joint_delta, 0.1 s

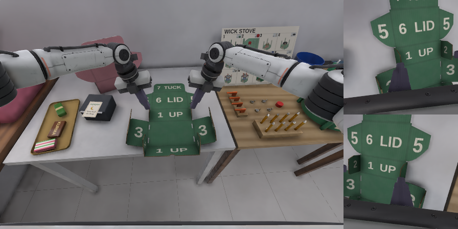R joints 79 20 -89 57 94 -74 34, 587 -99 82, -1 23 -97, 3 -97 -23, 0. L joints 87 22 -105 62 106 -66 38, 581 111 84, 1 -23 -97, 3 -97 23, 0. Torso joints 389. Base. Head 0 52. Camera 145 0 571, 62 0 -78, 0 -100 0

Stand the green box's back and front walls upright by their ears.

R525381463343473428476540 L505388475360481409490538 T501 B500500500
